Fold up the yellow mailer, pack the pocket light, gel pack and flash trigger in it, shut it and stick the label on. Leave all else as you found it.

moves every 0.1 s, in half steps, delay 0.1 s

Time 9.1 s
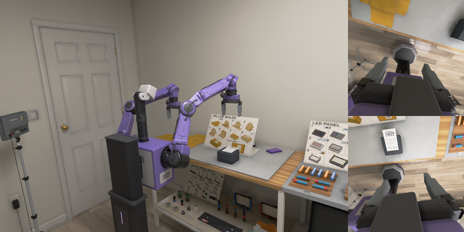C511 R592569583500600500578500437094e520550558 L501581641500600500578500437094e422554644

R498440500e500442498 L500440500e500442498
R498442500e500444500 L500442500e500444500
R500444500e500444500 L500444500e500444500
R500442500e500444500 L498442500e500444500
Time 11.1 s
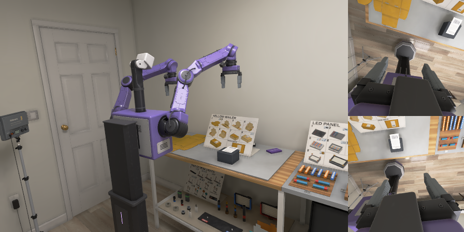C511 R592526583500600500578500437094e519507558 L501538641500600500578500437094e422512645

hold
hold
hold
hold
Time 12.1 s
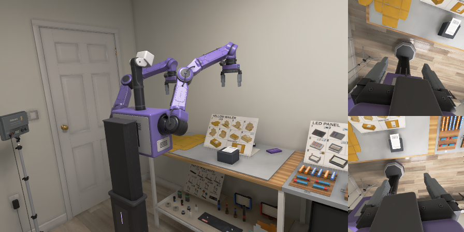C511 R592525583500600500578500437094e519504559 L501537642500600501578500437094e422509645

L518506545517496485500
L524508559521496481500
L531506571525496475500
L539504579529496471500
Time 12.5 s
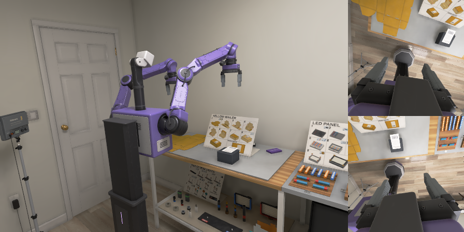C511 R592525583500600500578500437094e519504559 L504538649508599510579500439094e420510647

L545500586533496465500
L552496592536496459500e475514523
L556488596536496453500
L560478596538500448500
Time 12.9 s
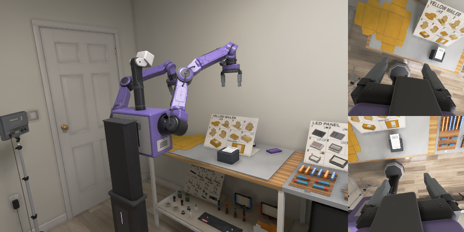C511 R592525583500600500578500437094e519504559 L512538663526593527580495440094e418513651

L564468592538502442500
L565456583538506438500e463526531
L567446571535510433500e459528532
L564436555535518429500e457530532
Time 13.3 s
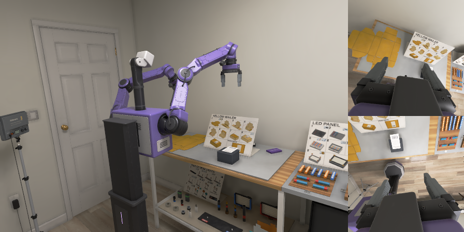C511 R592525583500600500578500437094e519504559 L522534677552573544576483437094e413516655

L562432538533524429500e457536534
L559440524533530431500e461538534
L559458512534538439500e469542533
L554478496536544445500e473544531
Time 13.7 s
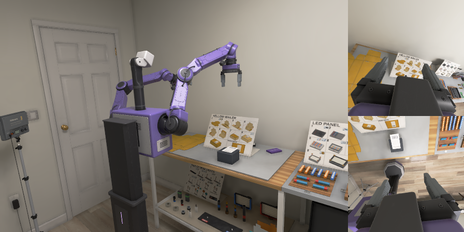C511 R592525583500600500578500437094e519504559 L532524683579540546559470425094e407521660

L543476486552552452500e473544529
L525464477577558461500e471538523
L507462464599562470500e467536521
L490484446611564482500e465532517
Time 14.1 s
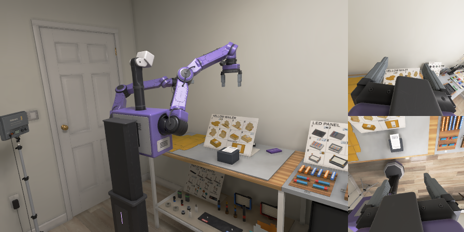C511 R592525583500600500578500437094e519504559 L538519682596507528529485405094e403527665

L477522431616566493500e467532515
L467568423616568505500e467532513
L455616426613570520500e467534513
L441658434605568532500e468532511
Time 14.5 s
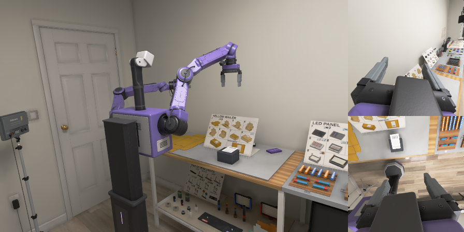C511 R592525583500600500578500437094e519504559 L535522672600495492495544410094e398532667

L424690449594566544500e470532511
L407712468586564555500e472530509
L390722490579558563500e474528507
L376720515575554567500e476526505
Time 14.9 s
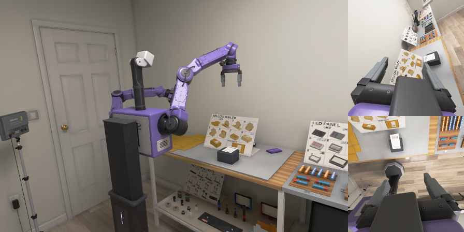C511 R592525583500600500578500437094e519504559 L523550664589529464456575451094e393537669

L365710535571548569500e476526505
L358694552567542571500e480520503
L355674566563538570500e480520503
L355650576557532568500e482516501
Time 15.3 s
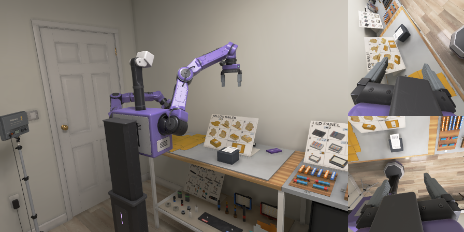C511 R592525583500600500578500437094e519504559 L503583669561571463423563495094e388542670

L357624582553528564500e486520503
L367602581546522560500e486516501
L377580577542518554500e488514500
L393562570538516549500e490510500
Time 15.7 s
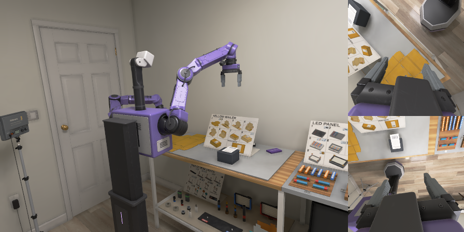C511 R592525583500600500578500437094e519504559 L481603681529594480408533521094e385545670

L406546562532514541500e492508500
L424532551525510535500e494508500
L442522540519508527500
L461514528515504519500
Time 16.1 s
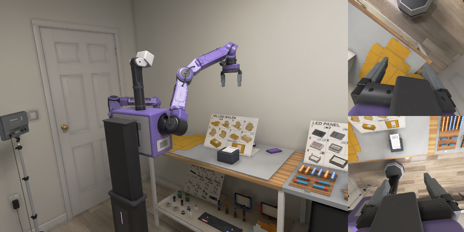C511 R592525583500600500578500437094e519504559 L467610691507600495405508531094e383547670

L479508517
hold
L496500502
hold
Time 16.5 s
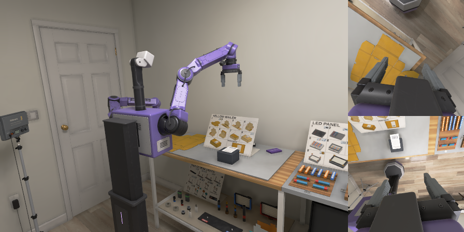C511 R592525583500600500578500437094e519504559 L463612693500600500406500533094e383547670

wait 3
R500506494498498502500
R497514486498498506500
R493526474496494512500
R488538462495492518500
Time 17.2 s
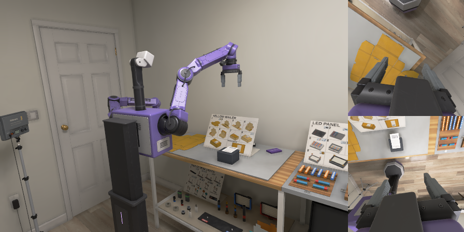C511 R592525582499600499578500438094e519504559 L463612694500600500406500533094e383547670

R482550449491488526500
R474562439489486532500
R463572429490482540500
R451582422490478546500
